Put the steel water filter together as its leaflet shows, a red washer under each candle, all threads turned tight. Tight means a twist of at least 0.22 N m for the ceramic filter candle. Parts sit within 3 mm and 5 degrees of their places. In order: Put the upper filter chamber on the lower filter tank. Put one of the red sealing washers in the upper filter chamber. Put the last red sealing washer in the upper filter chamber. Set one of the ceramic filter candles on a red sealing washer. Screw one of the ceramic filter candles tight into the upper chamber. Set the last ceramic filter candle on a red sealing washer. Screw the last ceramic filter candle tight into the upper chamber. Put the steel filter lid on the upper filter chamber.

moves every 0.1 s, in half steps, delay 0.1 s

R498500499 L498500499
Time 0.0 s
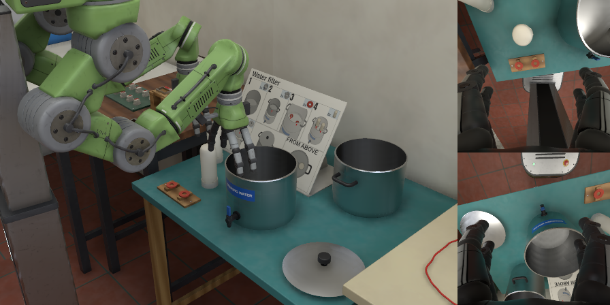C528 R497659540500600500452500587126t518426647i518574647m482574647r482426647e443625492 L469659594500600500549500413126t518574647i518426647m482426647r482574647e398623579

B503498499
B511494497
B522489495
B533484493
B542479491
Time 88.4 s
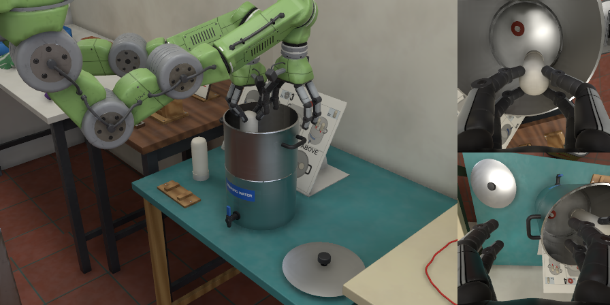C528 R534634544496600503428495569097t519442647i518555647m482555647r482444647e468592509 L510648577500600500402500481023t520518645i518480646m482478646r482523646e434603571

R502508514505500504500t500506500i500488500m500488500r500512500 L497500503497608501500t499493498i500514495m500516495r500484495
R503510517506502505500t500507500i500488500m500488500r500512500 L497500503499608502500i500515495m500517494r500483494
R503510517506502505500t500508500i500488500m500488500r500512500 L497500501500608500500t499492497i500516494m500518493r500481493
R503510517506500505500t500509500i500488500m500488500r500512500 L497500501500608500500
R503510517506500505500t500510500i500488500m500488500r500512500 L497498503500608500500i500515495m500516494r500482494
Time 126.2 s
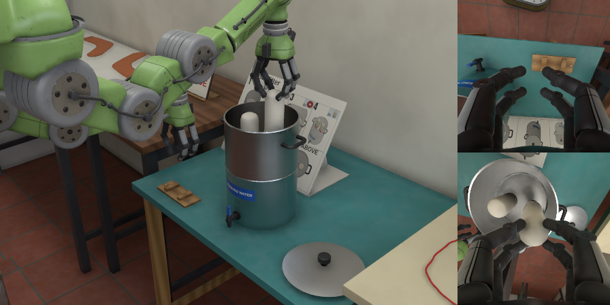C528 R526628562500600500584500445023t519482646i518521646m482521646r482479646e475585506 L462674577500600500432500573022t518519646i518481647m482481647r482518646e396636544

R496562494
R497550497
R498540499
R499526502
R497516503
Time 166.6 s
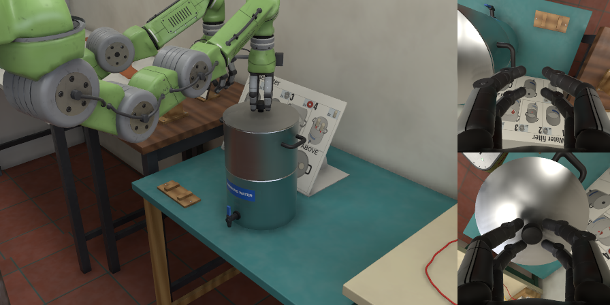C528 R518637571499600500514500599029t519477647i518522646m482522647r482478647e472593511 L488636603500600500425500566022t518519646i518481647m482481646r482519646e424596564

Rt500502500i500499500m500499500
Rt500502500r500502500
Ri500499500
Rr500501500
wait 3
R498498495
hold
R500498496
hold
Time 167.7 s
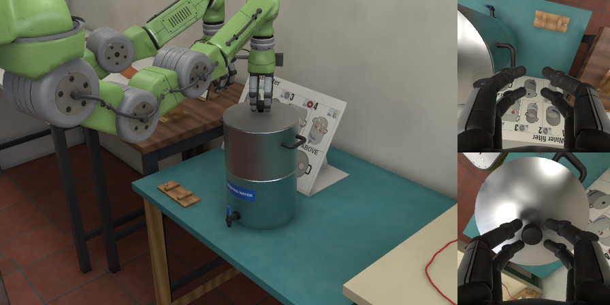C528 R518637571499600500514500599031t518477647i518523646m482523647r482477646e472593511 L488636603500600500425500566022t518519646i518481647m482481646r482519646e424596564

hold
hold
R498480495
R501460494
R514446482
R532442468
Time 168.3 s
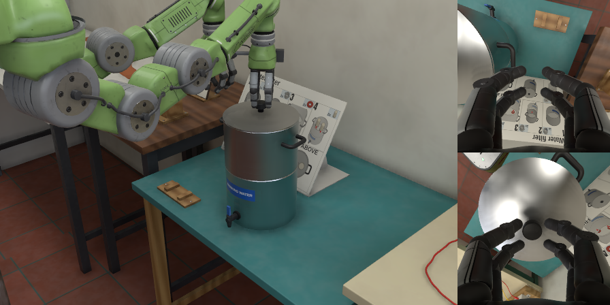C528 R518633570499600500514500599031t518477647i518523646m482523647r482477646e473590511 L488636603500600500425500566022t518519646i518481647m482481646r482519646e424596564

R552448451
R565462441
R565474441
R555480450
R539486460e522480484
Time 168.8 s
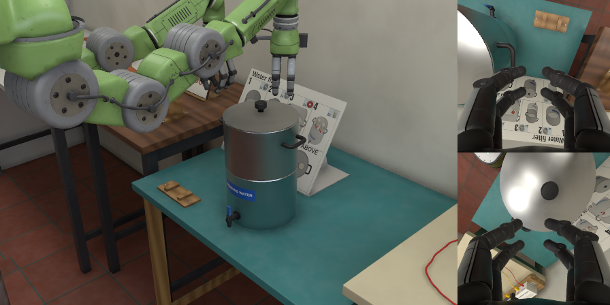C528 R533622559498600500514500599031t518477647i518523646m482523647r482477646e481579505 L488636603500600500425500566022t518519646i518481647m482481646r482519646e424596564

R525488472501500498500e516482488 Le504500502
R511492485
hold
hold
hold
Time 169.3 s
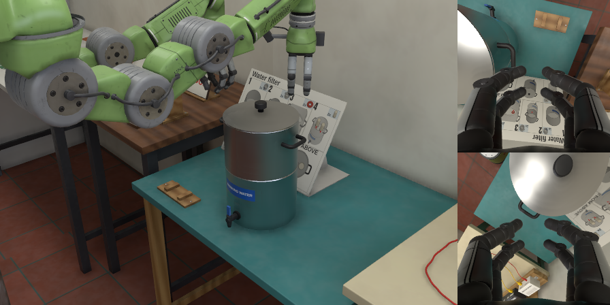C528 R540620553499600501514499599031t518477647i518523646m482523647r482477646e484576502 L488636603500600500425500566022t518519646i518481647m482481646r482519646e424596564

hold
hold
hold
hold
hold
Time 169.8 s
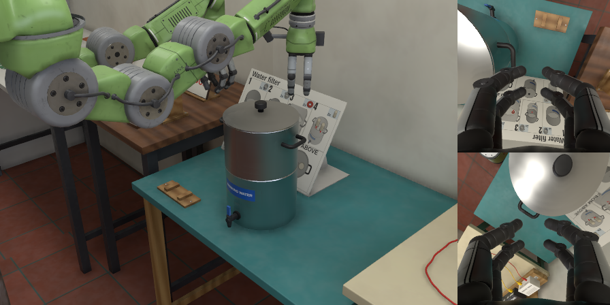C528 R540620553499600501514499599031t518477647i518523646m482523647r482477646e484576502 L488636603500600500425500566022t518519646i518481647m482481646r482519646e424596564

hold
hold
hold
hold
hold
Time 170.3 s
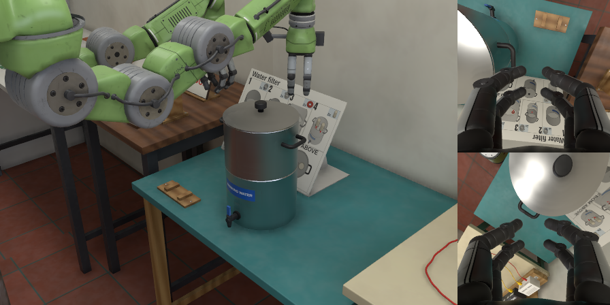C528 R540620553499600501514499599031t518477647i518523646m482523647r482477646e484576502 L488636603500600500425500566022t518519646i518481647m482481646r482519646e424596564

done
